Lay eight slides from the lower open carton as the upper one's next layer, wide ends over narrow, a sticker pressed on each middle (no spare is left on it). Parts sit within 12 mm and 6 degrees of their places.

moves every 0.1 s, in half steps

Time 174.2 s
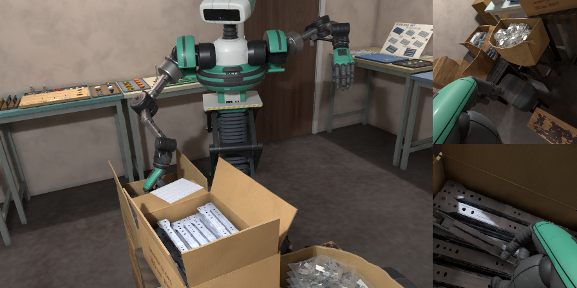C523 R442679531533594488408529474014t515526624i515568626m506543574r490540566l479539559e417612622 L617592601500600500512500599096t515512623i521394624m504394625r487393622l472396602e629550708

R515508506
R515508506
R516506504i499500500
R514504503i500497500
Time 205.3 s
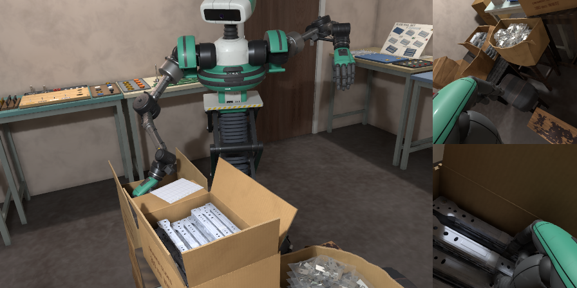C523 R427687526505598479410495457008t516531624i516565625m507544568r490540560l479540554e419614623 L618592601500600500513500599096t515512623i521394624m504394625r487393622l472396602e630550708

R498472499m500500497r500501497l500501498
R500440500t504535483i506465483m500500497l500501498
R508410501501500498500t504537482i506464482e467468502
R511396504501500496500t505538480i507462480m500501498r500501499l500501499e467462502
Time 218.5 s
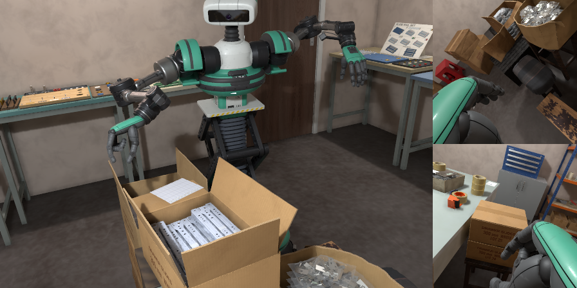C523 R421610490491587452407475472016t515525624i515569625m506544574r490540566l478539560e405587593 L630592609500600500490500600096t515512623i521394624m504394625r487393622l472396602e618550716

R502498501 B466510430
B470509438
B474508447
B480506459
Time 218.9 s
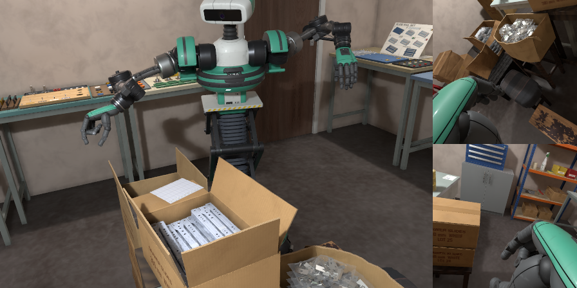C523 R392610524482587454404475489016t515525624i515569625m506544574r490540566l478539560e395586628 L620592602500600500509500600096t515512623i521394624m504394625r487393622l472396602e628550709

B486504473
B493502487
hold
hold
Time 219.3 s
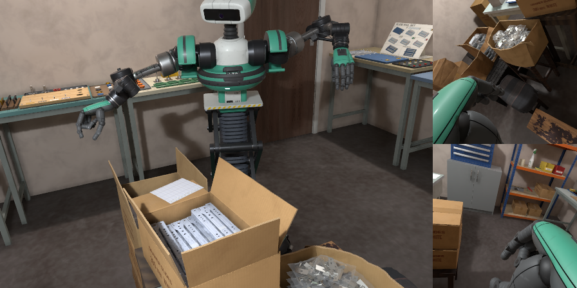C523 R385610534480587455403475494016t515525624i515569625m506544574r490540566l478539560e394586638 L617592600500600500514500599096t515512623i521394624m504394625r487393622l472396602e630550707

hold
hold
hold
R532516500504492495500t500504500i500497500
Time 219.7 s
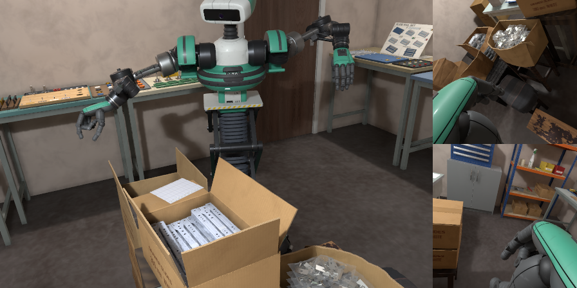C523 R385610534480587455403475494016t515525624i515569625m506544574r490540566l478539560e394587638 L617592600500600500514500599096t515512623i521394624m504394625r487393622l472396602e630550707

R567538495510484491500
R596556491515478489500t500504500
R610562490520476487500i500497500
R618566489520474487500t500508498i501493498m500500499r500500499l501500499
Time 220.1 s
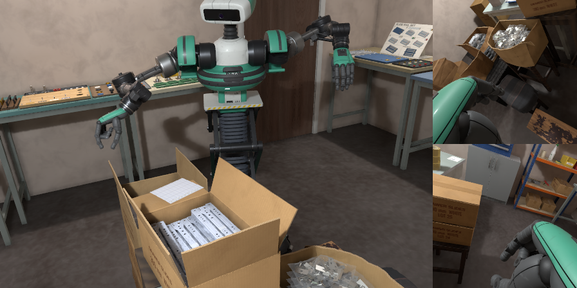C523 R404620532493592463404484478011t516529624i515566625m506544574r490540566l478539560e397591634 L617592600500600500514500599096t515512623i521394624m504394625r487393622l472396602e630550707

R616570491520476487500t500501500i500500501m499500500r501500500l501500500e534532464
R604584492520478489500t500504499i500497499m500500499e535532467
R590596491517480490500t501513496i502487496m500500498r500501498l500500498e536536474
R568612493514484493500t499500500i500498500m500500501r499500500l500499500e535540482
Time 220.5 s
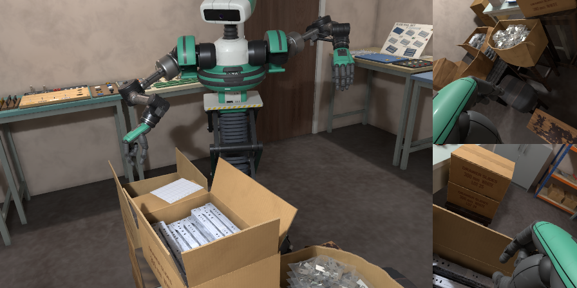C523 R427638531506597476408496461001t516536623i516559624m506544573r491540565l479539559e405599627 L617592600500600500514500599096t515512623i521394624m504394625r487393622l472396602e630550707

R546620493509490495500t500506498i500494498m500500499r500500499l500500499
R523626496505494498500t499490503i498509503m500500502r500500502l500500501
R506624496m500500501
R496610499
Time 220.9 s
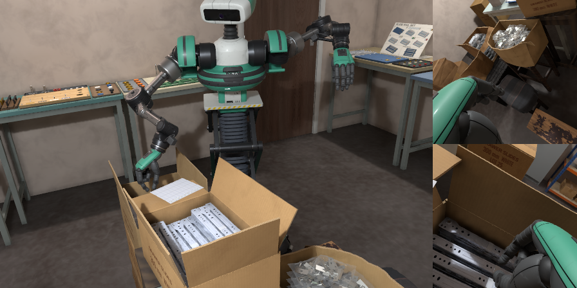C523 R433664530509598482410500456004t515533624i515561625m506543574r490540566l479539559e412608625 L617592600500600500514500599096t515512623i521394624m504394625r487393622l472396602e630550707

R494588500
R494550500
hold
hold
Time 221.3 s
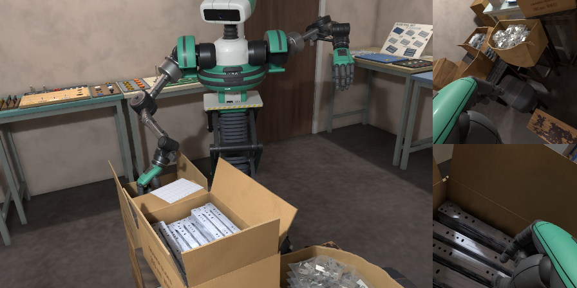C523 R433676530509598481410500456008t515530624i515563625m506544575r490540566l479539559e415612626 L617592600500600500514500599096t515512623i521394624m504394625r487393622l472396602e630550707

hold
hold
hold
R497500501e496492499
Re494492498
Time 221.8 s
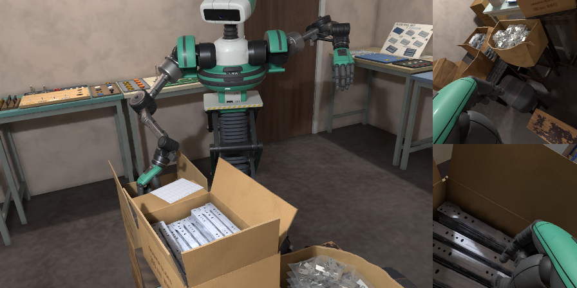C523 R433676530509598481410500456008t515530624i515563625m506544575r490540566l479539559e415611626 L617592600500600500514500599096t515512623i521394624m504394625r487393622l472396602e630550707

hold
hold
hold
R496524499501498496500
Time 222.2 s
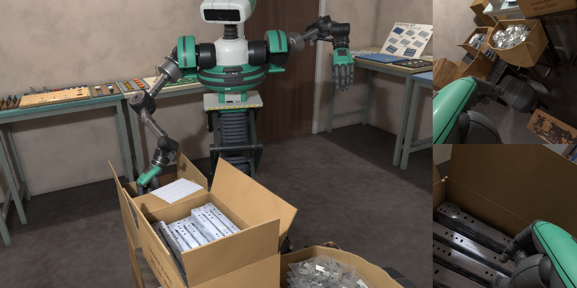C523 R432677530509598481410500456008t515530624i515563625m506544575r490540566l479539559e414611625 L617592600500600500514500599096t515512623i521394624m504394625r487393622l472396602e630550707

R493548495502498494500
R495552496
R499542497501500498500
R499532502
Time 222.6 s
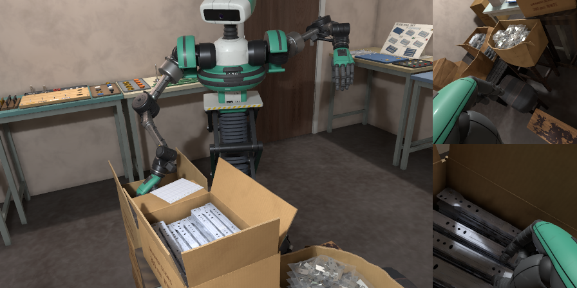C523 R432687529512598483410503456009t515530624i515563625m506544575r490540566l479539559e418614625 L617592600500600500514500599096t515512623i521394624m504394625r487393622l472396602e630550707

R499522502
R500510500
hold
hold
Rt500498500
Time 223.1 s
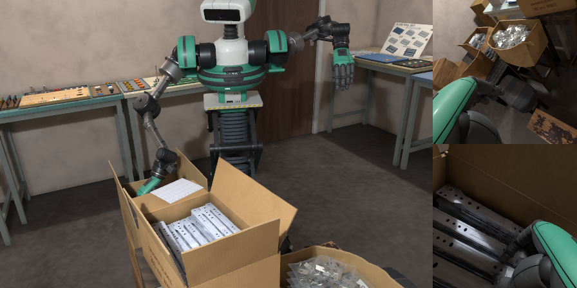C523 R432688529512598482410503456007t515531624i515562625m506544575r490540566l479539559e419614625 L617592600500600500514500599096t515512623i521394624m504394625r487393622l472396602e630550707

Rt500495500i500505500
R499508502t500493500i499507500
R499510502t500493501i499508501
R499510502t500494501i499508501
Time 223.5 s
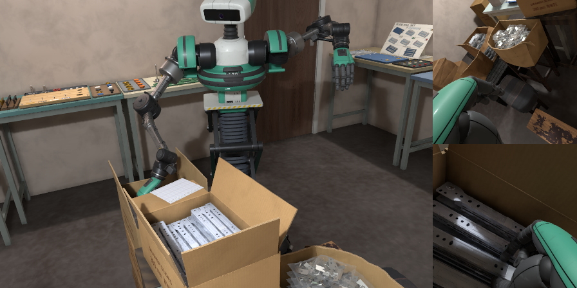C523 R432689529512598482410503456013t515527624i515565625m506544575r490540566l479539559e419615625 L617592600500600500514500599096t515512623i521394624m504394625r487393622l472396602e630550707

R502506501t499496501i499506501
R507504503
R516504509i499507501
R520506510
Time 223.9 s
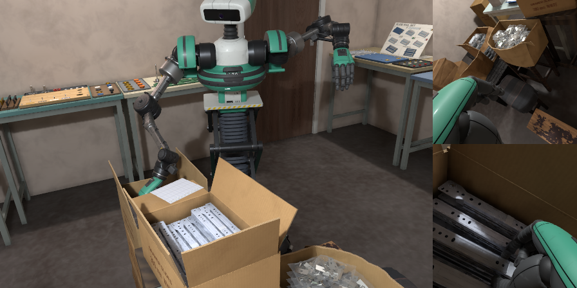C523 R433689530512598482410503456013t516529624i515571626m506544575r490540566l479539559e419615625 L617592600500600500514500599096t515512623i521394624m504394625r487393622l472396602e630550707

R520506510
R511508504t499492501i500499500
R500512500i500497500
R494516498t498489501i500495500
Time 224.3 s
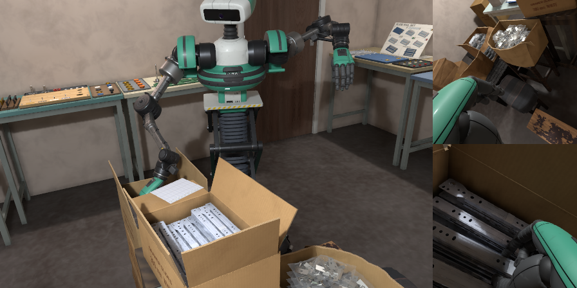C523 R433690530512598482410503456013t516529624i515571626m506543574r490540566l479539559e419616625 L617592600500600500514500599096t515512623i521394624m504394625r487393622l472396602e630550707

R496518499t498489501i500495500
R500516500
Rt498490501
R504514501503498499500
hold
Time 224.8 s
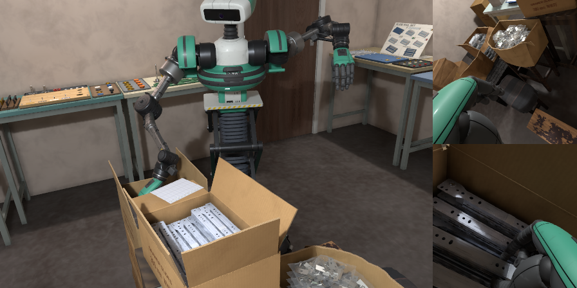C523 R432690529512598482410503456013t515526624i515566626m506543574r490540566l479539559e420616625 L617592600500600500514500599096t515512623i521394624m504394625r487393622l472396602e630550707

hold
Rt499497501i500499500
Rt499502501
Rt500504501
Rt500506499i501492498r500500499
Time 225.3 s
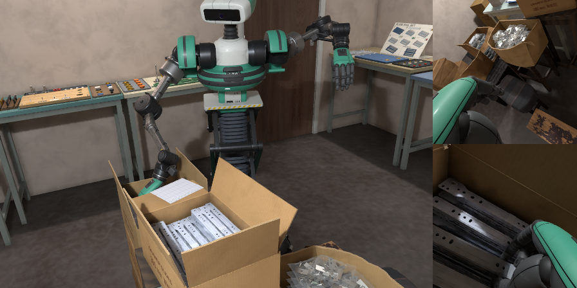C523 R433691529512598482411503455011t515528625i515565626m506543574r490540566l479539559e420616625 L617592600500600500514500599096t515512623i521394624m504394625r487393622l472396602e630550707

Rt502521493i504476491m500500497r500500497l500500498
Rt504534484i507462481l501500497
Rt505538481i509460478m500500497r500500497
Rt505540480i509459477m500500497r500500497l501501498
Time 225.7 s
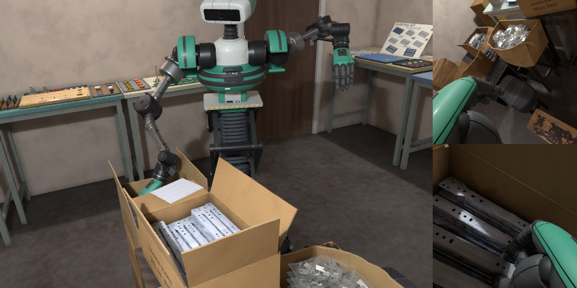C523 R433691530512598482411503455009t515530624i515564625m506544572r490540563l479539557e420616625 L617592600500600500514500599096t515512623i521394624m504394625r487393622l472396602e630550707

Ri508460478m500500497r500500497l501500498
Rt505539481m500500497r500500497l500500498
hold
R501504503t504537482i508460479m500500497r500501497l500500498
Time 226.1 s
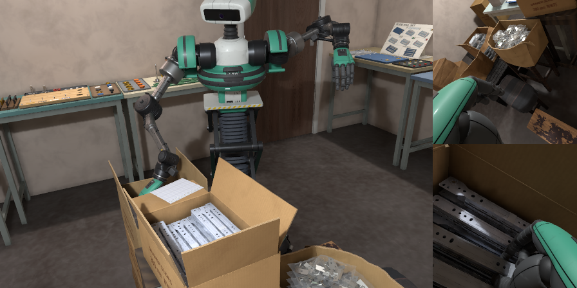C523 R433691530512598482411503455008t516530624i515564625m506544568r490540560l479540554e420616625 L617592600500600500514500599096t515512623i521394624m504394625r487393622l472396602e630550707

R501480503
R504454501501498498500t504536483i508461480m500500497r500501497l500501498
R518448509500486500500e468478509
R533458520501476503500t504533484i507464481m500501497r499501498l500501499
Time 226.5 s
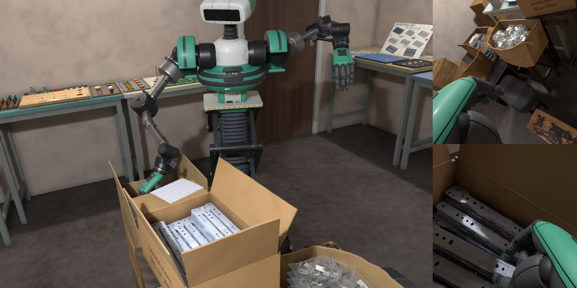C523 R436684531513598484414503450007t515531624i515563625m507544565r490541557l478541552e416613626 L617592600500600500514500599096t515512623i521394624m504394625r487393622l472396602e630550707

R536490523501474503500t504533485i507465482l500501499
R527516518502478501500t504532485i507466483r500501499
R514520508t504532486r500501499l500501499
R506508502500496500500
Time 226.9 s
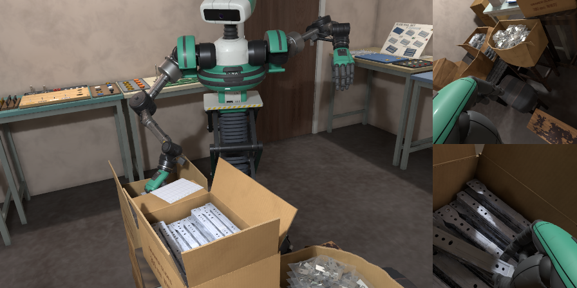C523 R440685534514598486420503439008t515531624i515563625m507545563r490542556l478542551e414613628 L617592600500600500514500599096t515512623i521394624m504394625r487393622l472396602e630550707

hold
hold
R500498500
hold
hold
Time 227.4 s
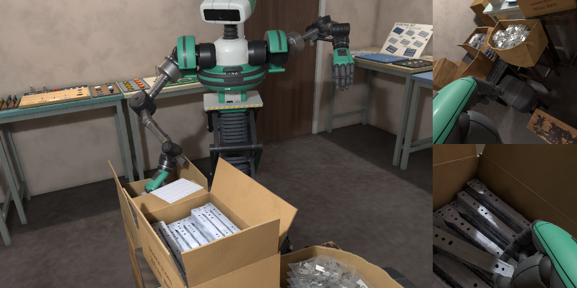C523 R440685534514598486421503439008t515531624i515563625m507545563r490543555l478542551e414613629 L617592600500600500514500599096t515512623i521394624m504394625r487393622l472396602e630550707

hold
R500498500
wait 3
Rt503529488i506468485
R499502502t502515496i503484495
R499506502t500499500i499500500
R499508502i500501500
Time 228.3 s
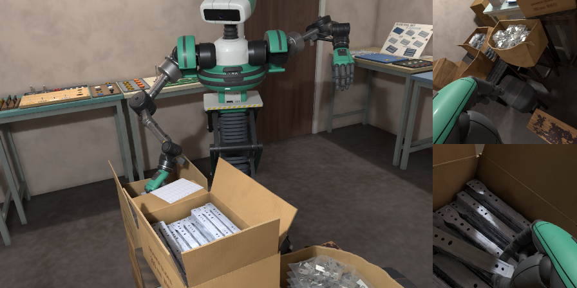C523 R440685534514598486421502439010t516530624i515565626m507545563r490543555l478542551e414613629 L617592600500600500514500599096t515512623i521394624m504394625r487393622l472396602e630550707

Rt500499500i500501500
Rt499498500i500501499
Rt500497500i500502500
Rt500497499i500502499
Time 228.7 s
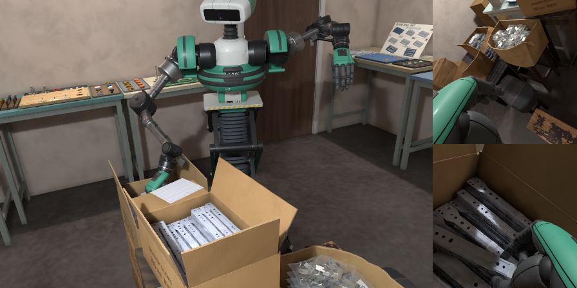C523 R440686534514598486421503439014t515527624i515567625m507545563r490543555l478542551e414613629 L617592600500600500514500599096t515512623i521394624m504394625r487393622l472396602e630550707

Ri500502500
Rt500498500i500500499m500499504r500498502l500499501
Rt500499501i500500501m500499506r500498506l501498505
Rt500500501m500500507r500499505l500498504
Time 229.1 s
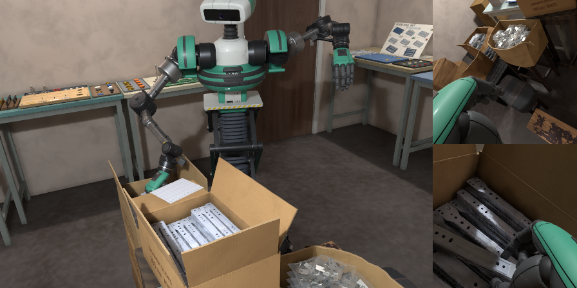C523 R440686535514598486421502439017t515524624i515569625m507544567r490541559l478540554e414613629 L617592600500600500514500599096t515512623i521394624m504394625r487393622l472396602e630550707

Rm500500506r500499503l501498504
R500500500m500500505r500500505l501499504
R499504502499498497500i500500499l501500504
R499506502497496497500m500500502r500500504
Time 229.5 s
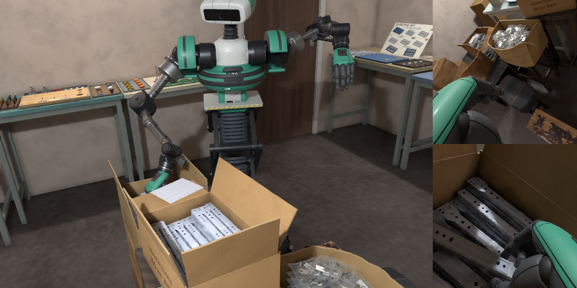C523 R440687535515598486421503438016t515525624i515568625m507543573r490540565l479539558e414613629 L617592600500600500514500599096t515512623i521394624m504394625r487393622l472396602e630550707

R499502502498498499500r500500502
Rl500500501
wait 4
R500500500
hold
R502500501
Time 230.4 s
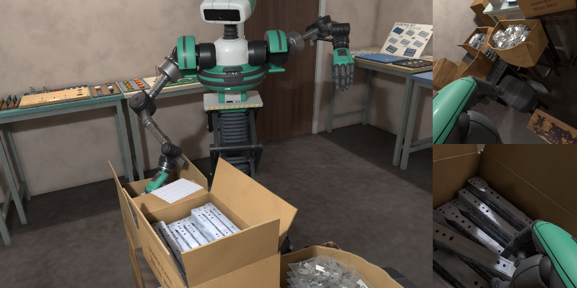C523 R440687535515598485422503438016t515525624i515569625m507544574r490540566l479539560e413613629 L617592600500600500514500599096t515512623i521394624m504394625r487393622l472396602e630550707

hold
hold
R500500500t500503500i500498500
Rt500505500i500492500
Ri500491500
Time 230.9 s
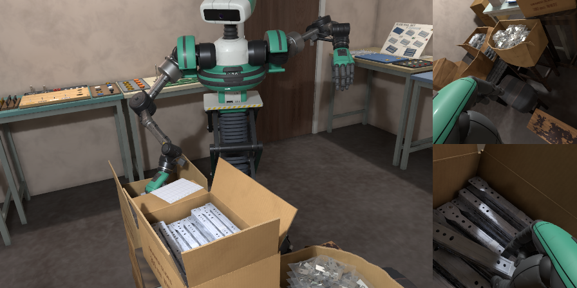C523 R440687535515598485421503438012t515528624i515566626m507544574r490540566l479539560e413613629 L617592600500600500514500599096t515512623i521394624m504394625r487393622l472396602e630550707

Rt500504500i500502500
Rt500509497i501492497
Rt502525491i504476491m500500498r500500497l500500498
Rt505538482i507462481m500500497l501500497
Rt505539480i508461479m500500497r500500497
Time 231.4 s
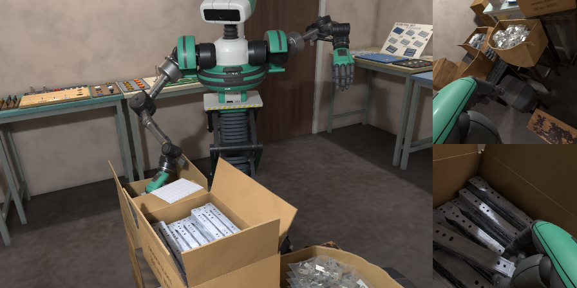C523 R441687535515598485422503438009t515530624i515564625m507544572r490540563l479539557e413614629 L617592600500600500514500599096t515512623i521394624m504394625r487393622l472396602e630550707

Rt505540480m500500497r500500497l501501497
Rt505539480m500500497r500500497
Ri508461479m500500497r500500497l500500498
Rm500500497r500500497l500500498
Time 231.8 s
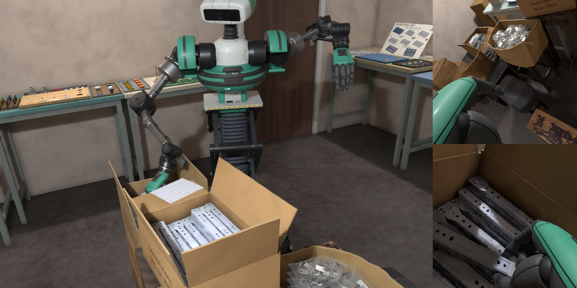C523 R441687535515598485422503438008t515531624i515565625m507544568r490540560l479540555e413614629 L617592600500600500514500599096t515512623i521394624m504394625r487393622l472396602e630550707

hold
R500492500m500500497r500501497l500501498
R500468500
R498436499m500500497l500501498
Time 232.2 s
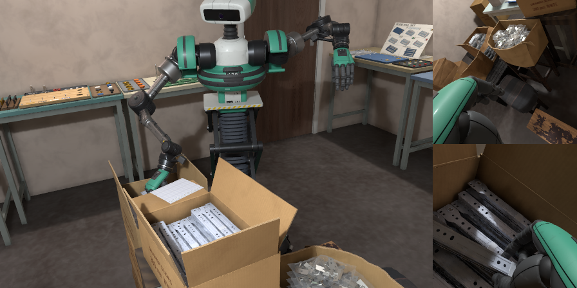C523 R441683535515598485422503438008t515531624i515565625m507544565r490541557l479541552e413613630 L617592600500600500514500599096t515512623i521394624m504394625r487393622l472396602e630550707

R498408499
R500396500497500501500m500501498r499501499l500501499
R499404502e475466498
R494424510499500502500
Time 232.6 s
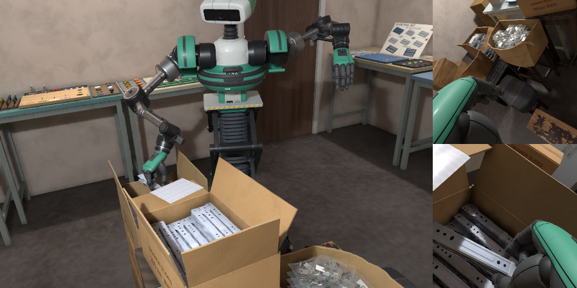C523 R440664535514598484421501438008t515531624i515565625m507545563r490542556l478542551e407607630 L617592600500600500514500599096t515512623i521394624m504394625r487393622l472396602e630550707

R483448532r500502499
R471466557
R460476577
R458468582499500502500
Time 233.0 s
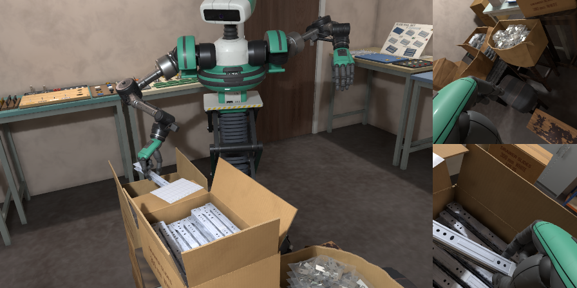C523 R433657548513598484421500438008t515531624i515565625m507545562r490543556l478542551e398599639 L617592600500600500514500599096t515512623i521394624m504394625r487393622l472396602e630550707

R468432563
R475398540
R459390533501504498500
R430404539501510498500
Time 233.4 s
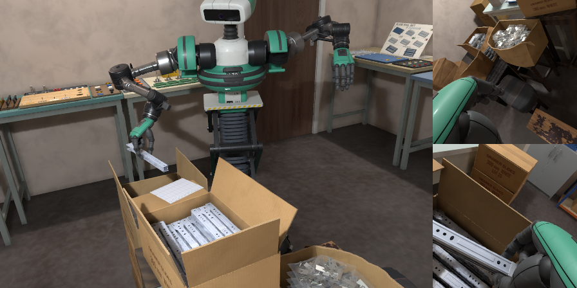C523 R425638558513598483420500440008t515531624i515565625m507545562r490543556l478542551e390584649 L617592600500600500514500599096t515512623i521394624m504394625r487393622l472396602e630550707

R401432548500516500500
R383458556500520500500
R374472561500522500500e502382581
R377474558500522500500
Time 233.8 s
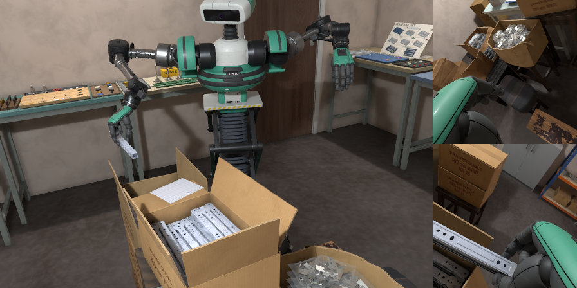C523 R404631568510598482413500450008t515531624i515565625m507545562r490543556l478542551e387559664 L617592600500600500514500599096t515512623i521394624m504394625r487393622l472396602e630550707

R396476549500518500500
R420480537500514500500
R458490520
R486496507
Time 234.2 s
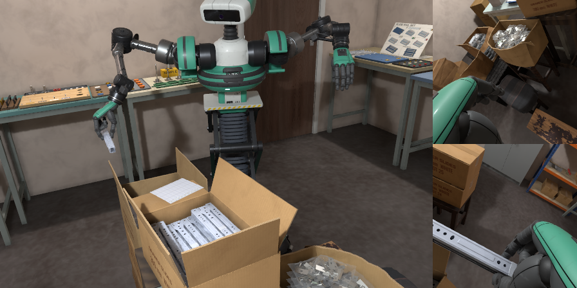C523 R387628576509598480409500460008t515531624i515565625m507545562r490543556l478542551e390548674 L617592600500600500514500599096t515512623i521394624m504394625r487393622l472396602e630550707

R500498500
hold
B501500501
B504499508
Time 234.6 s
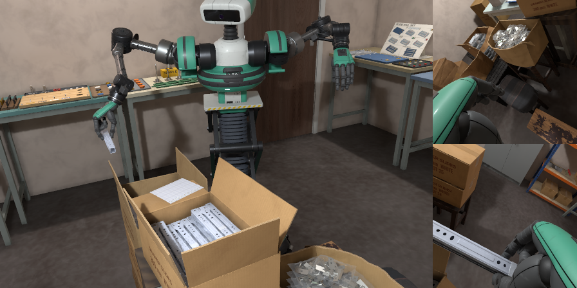C523 R387627576509598480409500459008t515531624i515565625m507545562r490543556l478542551e390548673 L617592600500600500514500599096t515512623i521394624m504394625r487393622l472396602e630550707

B510497521
B518496535
R500500496502500501500 B525495547
B531494558
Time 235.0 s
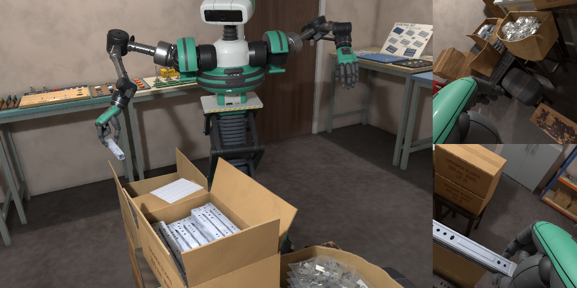C523 R396627558510598481413500451008t515531624i515565625m507545562r490543556l478542551e390548655 L622592603500600500504500600096t515512623i521394624m504394625r487393622l472396602e625550711

B535494567
B538494573
B540493576
B540493576
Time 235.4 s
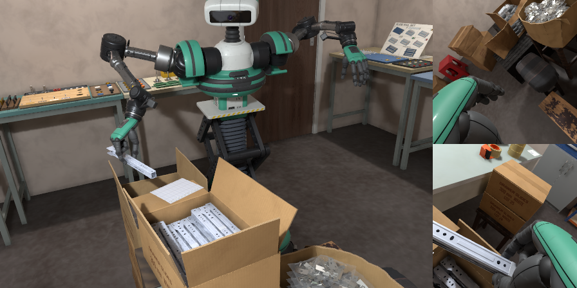C523 R426627515514598485427500432008t515531624i515565625m507545562r490543556l478542551e396548614 L635592612500600500481500598096t515512623i521394624m504394625r487393622l472396602e614550717

B538494573
B535494568
B531494560
B526495549
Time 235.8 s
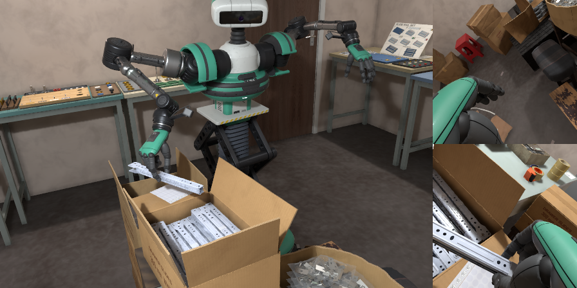C523 R457628487517598488441500419008t515531624i515565625m507545562r490543556l478542551e409548576 L644592621500600500463500593096t515512623i521394624m504394625r487393622l472396602e603550722

R499496504 B520496537
B512497523
B505499510
hold
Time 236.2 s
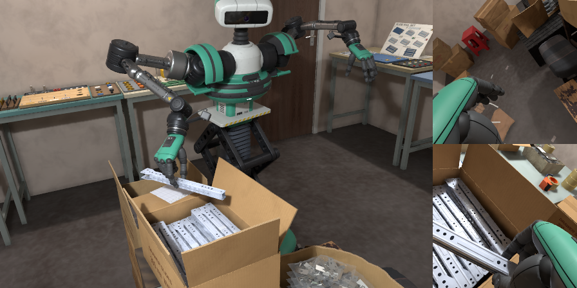C523 R467628479517598489446500416008t515531624i515565625m507545562r490543556l478542551e416548562 L646592625500600500457500590096t515512623i521394624m504394625r487393622l472396602e598550722

hold
hold
hold
hold
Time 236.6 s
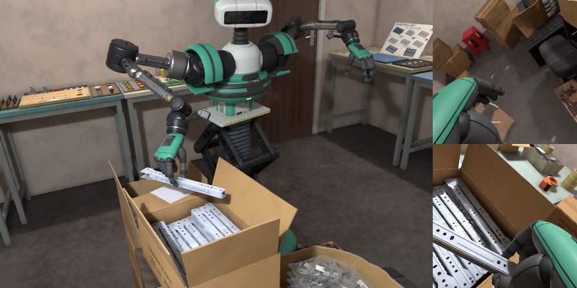C523 R467628479517598489446500416008t515531624i515565625m507545562r490543556l478542551e416548562 L646592625500600500457500590096t515512623i521394624m504394625r487393622l472396602e598550722

hold
hold
R501496496500502500500
R513500467500512500500
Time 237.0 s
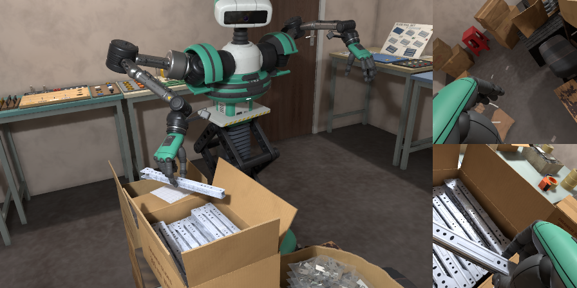C523 R467627479517598489445500416008t515531624i515565625m507545562r490543556l478542551e416549562 L646592625500600500457500590096t515512623i521394624m504394625r487393622l472396602e599550722

R525504432500522500500
R536506400500532500500
R538508384500538500500
R540514380501542498500e603662405
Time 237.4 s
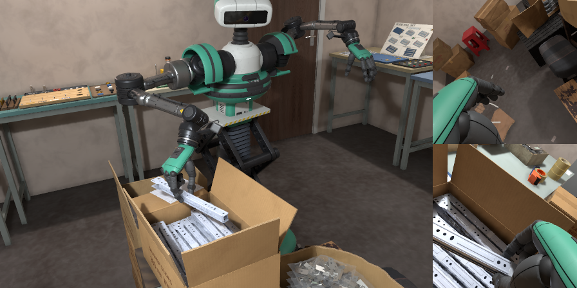C523 R474629456514598485426501432008t515531624i515565625m507545562r490543556l478542551e424573546 L646592625500600500457500590096t515512623i521394624m504394625r487393622l472396602e598550722

R540520385500542500500e632624413
R534532410499532502500
R521546444497520501500
R505534472
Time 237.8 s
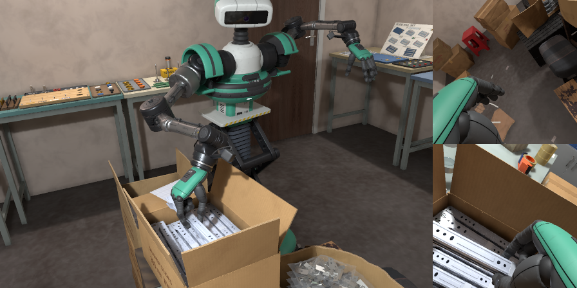C523 R480637439511598483414501448008t515531624i515565625m507545562r490543556l478542551e446592532 L647592625500600500457500590096t515512623i521394624m504394625r487393622l472396602e598550722

hold
R498496499497500501500
hold
R500500500
